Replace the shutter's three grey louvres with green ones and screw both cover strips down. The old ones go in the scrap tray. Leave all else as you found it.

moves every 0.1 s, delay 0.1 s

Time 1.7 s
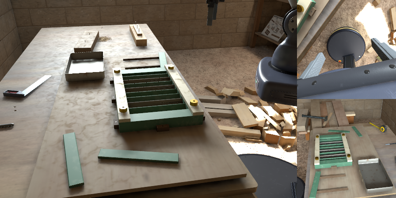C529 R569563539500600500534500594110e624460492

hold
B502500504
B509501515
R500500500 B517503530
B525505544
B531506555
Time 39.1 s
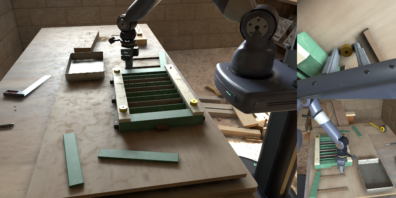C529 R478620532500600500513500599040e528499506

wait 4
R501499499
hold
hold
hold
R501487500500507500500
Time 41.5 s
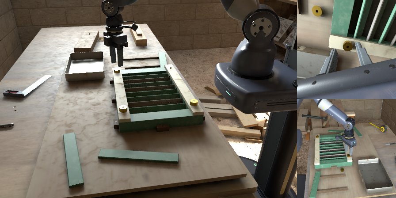C529 R466600506501600500556500417043e530488489

hold
R501499500500501500500
hold
hold
R500507500
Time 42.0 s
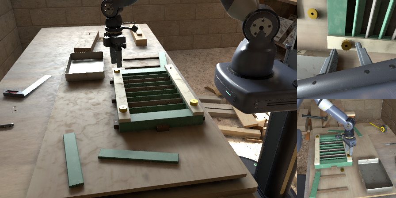C529 R466600505500600500553500415043e530488489

R500514500
R501517500
R501515500
R501509500
hold
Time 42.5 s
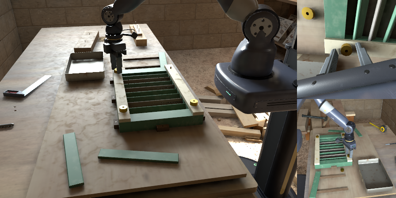C529 R466607505500600500553500415043e526492490

hold
R501499500500500500460
R501499500500500500460
R501499500500500500460
hold
hold
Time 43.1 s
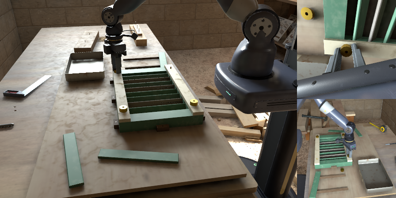C529 R466607505500600500553500415023e526492490

hold
R501499500500496500500
R501499500500477500500
R501499500500457500500
R501499500499447500500
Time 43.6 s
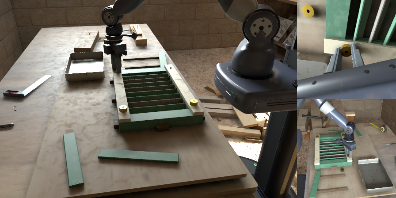C529 R466607505500600500571500429023e526492489

R501499500499445500500
R501499500499446500500
R501499500499446500500
R501499500499446500500
R500499500499446500500
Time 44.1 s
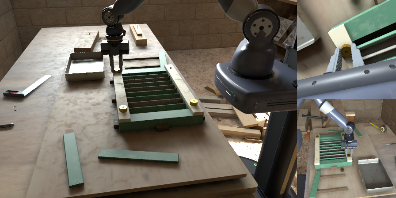C529 R466607505500600501597500523023e527492489

R500499500499447500500
R500499500499445500500
R500499500499446500500
R500499500500446500500
R500499500500445500500
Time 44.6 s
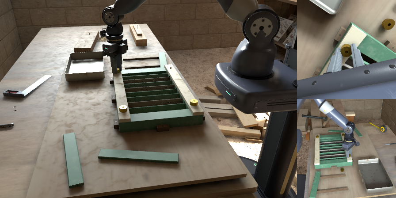C529 R466607505500600500533500595023e527492489

R500499500500446500500
R500499500500446500500
R500499500499446500500
R500499500499446500500
R500499500500447500500
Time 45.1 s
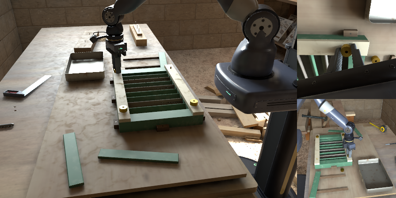C529 R466607505500600500437500577023e527492490

R500499499500446500500
R500499499499446500500
R500499499499446500500
R500499500500445500500
R501499500500446500500
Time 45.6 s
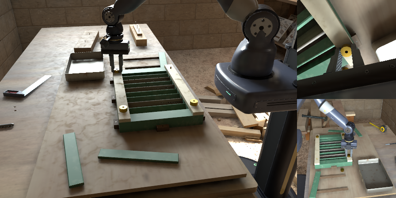C529 R466607505500600500401500488023e527492490

R501499499499445500500
R501499499499446500500
R501499499500449500500
R501499500500468500500
R501499500500488500500
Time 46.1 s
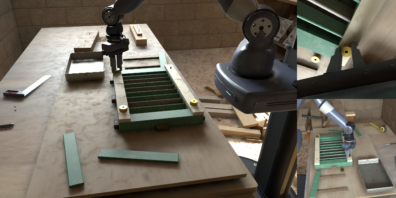C529 R466607505500600500452500412023e527492490

hold
hold
R501499500500500500510
hold
hold
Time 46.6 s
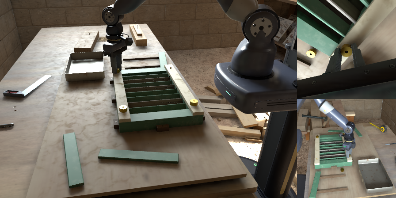C529 R466607505500600500456500410033e527492490

hold
R501499500500504500500
R501499500500523500500
R501500500500544500500
R500500500500553500500
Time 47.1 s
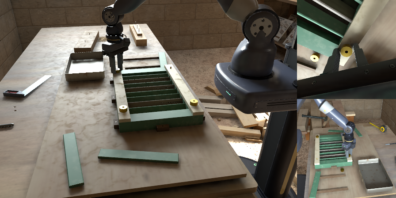C529 R466607505500600500429500430033e527492490

R500499500500556500500
R501499500500557500500
R501499500500556500500
R501499500500556500500
R501499500500557500500
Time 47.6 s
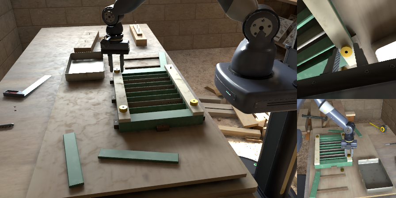C529 R466607505500600500403500525033e527492490

R501500500500557500500
R501500500500556499500
R501499500500556499500
R501499500501556500500
R501499500501556500500
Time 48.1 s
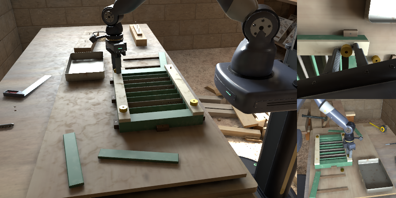C529 R466607505500600500474500596033e527492490

R501499500500557500500
R500500500500556500500
R501500500500556500500
R501499500500556500500
R501499500501556500500
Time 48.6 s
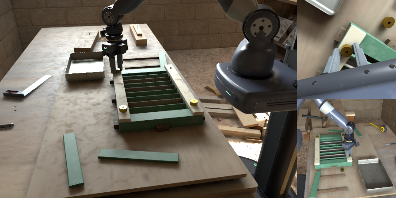C529 R466607505500600500571500571033e527492490

R501499500501556500500
R501499500500555500500
R501499500500556500500
R500500500500556500500
R500499500501555500500
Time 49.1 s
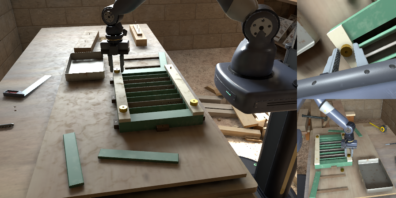C529 R466607505501600500597499474033e526492490

R501499500501556500500
R501499500501556501500
R501499500500552501500
R501499500500533500500
hold
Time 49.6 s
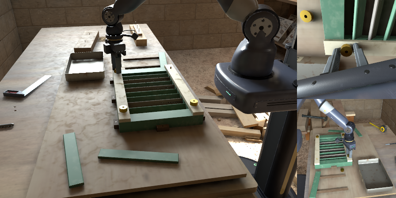C529 R466607505500600500539500408033e527492490

R501500500500502500500
R501500500500500500467
hold
hold
hold
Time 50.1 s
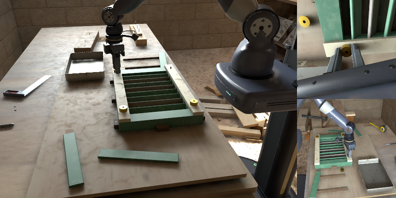C529 R466607505500600500538500407023e527492490

R500499500500496500500
R500499500500477500500
R500499500500455500500
R500499500499446500500
R500499500499443500500
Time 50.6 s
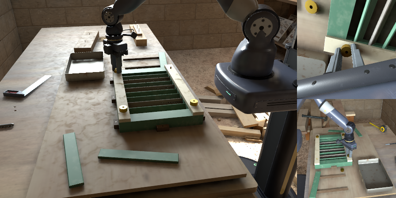C529 R466607505500600500581500441023e526492489

R501499500499445500500
R501499500499444500500
R501499500499444500500
R501499500499444500500
R501499500499444500500
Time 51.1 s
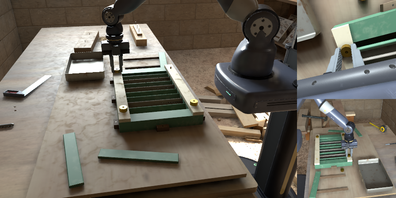C529 R466607505500600501592500539023e527492489

R501499500499443499500
R501499500499444499500
R501499500499444500500
R501499500500443500500
R501499500500444500500
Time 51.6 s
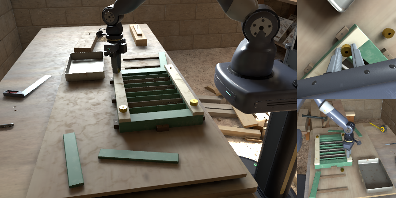C529 R466607505500600500512500599023e527492489

R501499500500443500500
R501499500499444500500
R501499500499444500500
R501499500500444500500
R501499500500443500500
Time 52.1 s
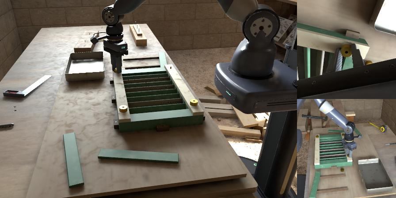C529 R466607505500600500420499560023e527492489

R501499500499444500500
R501499500499445500500
R501499500500444500500
R501499500500443500500
R500499500500443500500
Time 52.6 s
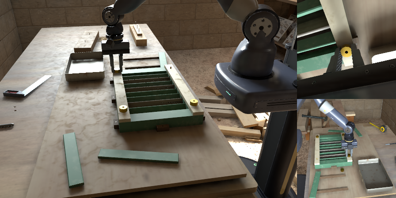C529 R466607505500600500408500460023e527492490

R500499500500444500500
R500499500500448500500
R500499500500467500500
hold
R501499500500498500500
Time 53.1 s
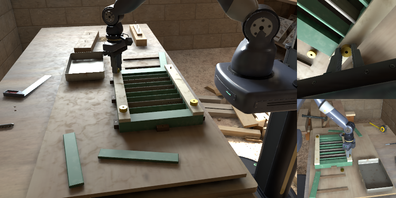C529 R466607505500600500456500410023e527492489

hold
hold
R500499500500500500510
hold
hold
hold
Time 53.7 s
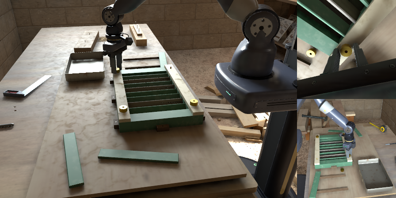C529 R466607505500600500457500410033e527492489

R501499500500504500500
R501499500500524500500
R501499500500545500500
R501499500500554500500
R501499500500556500500
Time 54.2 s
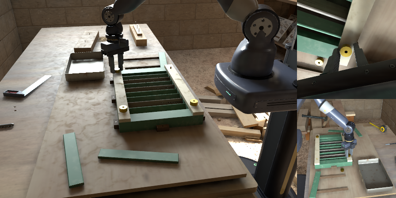C529 R466607505500600500416500446033e527492489

R501500500500556500500
R501500500500555500500
R501500500500556500500
R501499500500556500500
R501499500500557500500
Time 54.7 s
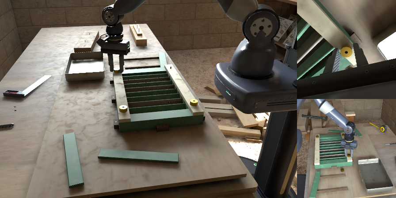C529 R466607505500600500406500535033e527492490

R501499500500557499500
R501499500500556499500
R501499500501555500500
R501499500501556500500
R501499500500556500500
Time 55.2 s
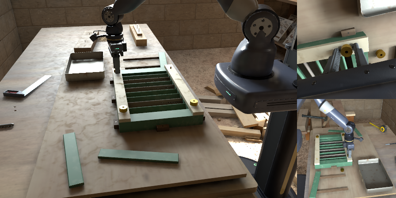C529 R466607505500600500495500600033e527492489

R501500500500555500500
R501500500500556500500
R500499500500556500500
R500499500501556500500
R501499500501556500500
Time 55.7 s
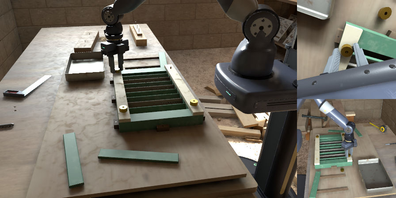C529 R466607505500600500584500555033e527492489

R501499500500556500500
R501499500500557501500
R501500500500557500500
R501499500500555500500
R501499500501556500500
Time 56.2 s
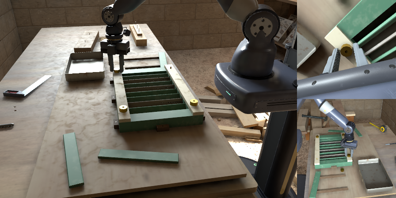C529 R466607505500600500589500455033e527492490

R501499500501557500500
R501500500500552500500
R501500500500533500500
R501499500500512500500
hold
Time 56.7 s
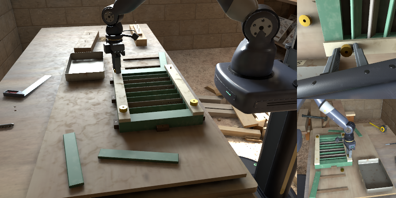C529 R466607505500600500538500407033e527492490

R500499500500500500467
hold
hold
hold
R501499500500496500500
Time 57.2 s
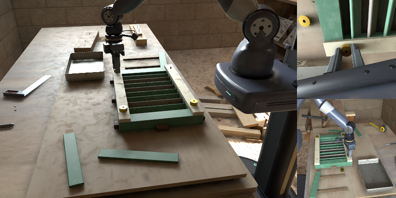C529 R466607505500600500538500407023e527492490

R501499500500476500500
R501499500500456500500
R501499500500446501500
R501499500499444500500
R501499500499443500500
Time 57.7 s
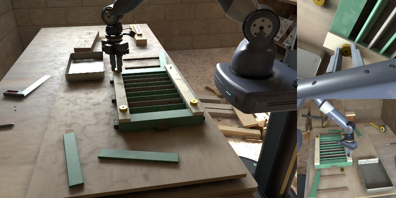C529 R466607505500600500591500458023e527492489

R501499501499443500500
R501499501499443500500
R501499501499445500500
R500499501499444500500
R500499501499444500500
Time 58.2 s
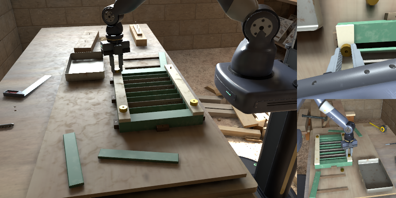C529 R466607505500600500581500559023e527492489

R500499500500445500500
R500499500500445500500
R500499500500444500500
R500499500500443500500
R500499500499444500500
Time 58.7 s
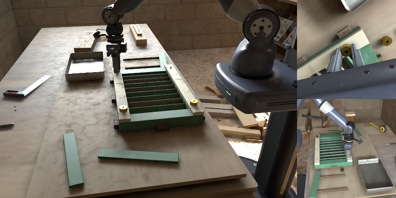C529 R466607505500600501491499600023e527491489

R500499500499444500500
R500499500499444500500
R500499499499444500500
R500499499499443500500
R500499499499443500500
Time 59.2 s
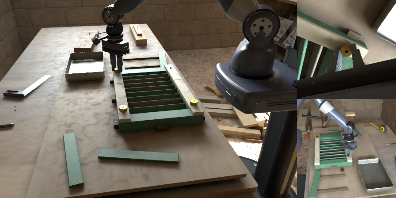C529 R466607506500600501409500541023e527491489

R500499499499445500500
R500499499499443500500
R501499499499443500500
R501499499499444499500
R501499499499444499500
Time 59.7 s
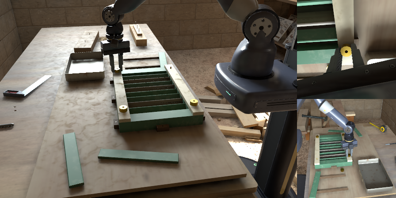C529 R466607506500600500418500443023e527491489

R501499499499447500500
R501499499499467500500
hold
R501499499500498500500
hold
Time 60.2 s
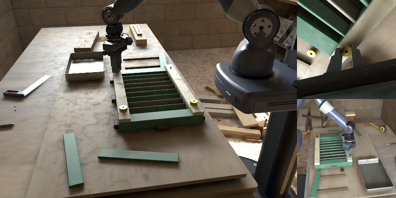C529 R466607505500600500456500410023e527491489

hold
R501499499499500500510
hold
hold
hold
